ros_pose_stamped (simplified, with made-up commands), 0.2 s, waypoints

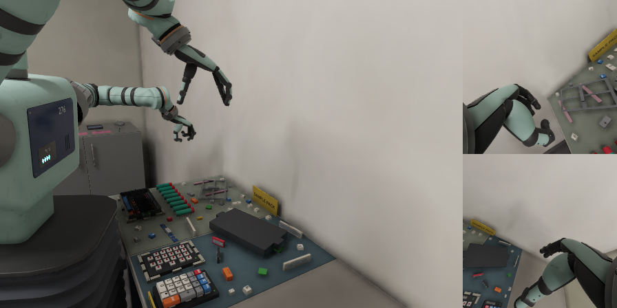R 405 5 1225, 0 0 -100, 100 0 0, 81, tips 13 -10 103, 18 89 104, 3 90 105. L 341 479 1004, -1 0 -100, -86 -52 1, 14, tips 14 -20 90, 15 -57 92, 5 -37 62. Base. Camera 390 -612 1297, 12 95 -30, 99 -12 2
right_pose: {position: {x: 0.4050, y: 0.0050, z: 1.2246}, orientation: {x: 0.707, y: 0.707, z: 0.000, w: 0.001}}
right_gripper: {position: 0.0806}
right_thumb: {thumb_x: 0.0126, thumb_y: -0.0103, thumb_z: 0.1033}
right_index: {index_x: 0.0178, index_y: 0.0890, index_z: 0.1043}
right_middle: {middle_x: 0.0034, middle_y: 0.0896, middle_z: 0.1053}
left_pose: {position: {x: 0.3407, y: 0.4794, z: 1.0042}, orientation: {x: 0.870, y: -0.492, z: -0.002, w: 0.002}}
left_gripper: {position: 0.0139}
left_thumb: {thumb_x: 0.0143, thumb_y: -0.0202, thumb_z: 0.0905}
left_index: {index_x: 0.0145, index_y: -0.0566, index_z: 0.0915}
left_middle: {middle_x: 0.0048, middle_y: -0.0368, middle_z: 0.0622}
base: {forward: 0.0000, left: 0.0000, turn_left: 0.000}

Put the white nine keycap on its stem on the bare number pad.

right_pose: {position: {x: 0.4048, y: 0.0048, z: 1.2247}, orientation: {x: 0.707, y: 0.707, z: 0.000, w: 0.001}}
left_pose: {position: {x: 0.3386, y: 0.4881, z: 0.9694}, orientation: {x: 0.897, y: -0.442, z: 0.000, w: -0.001}}
left_gripper: {position: 0.0042}
left_thumb: {thumb_x: 0.0143, thumb_y: -0.0292, thumb_z: 0.0875}
left_index: {index_x: 0.0155, index_y: -0.0466, index_z: 0.0875}
left_middle: {middle_x: 0.0047, middle_y: -0.0368, middle_z: 0.0602}
